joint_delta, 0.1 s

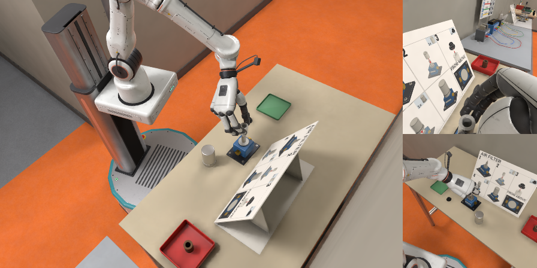R joints -9 10 121 -75 63 137, 602 -85 167, 44 -7 -89, -15 -99 0, 25, tips 22 42 177, 34 88 178, 8 88 178, -14 61 80, -31 59 73. Torso joints 546. Base. Camera 809 -790 1103, -29 53 -80, 92 38 -9

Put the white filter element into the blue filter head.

R499513505492490522484t500506499i500498499m500497499r500500500l501500500 B500500500
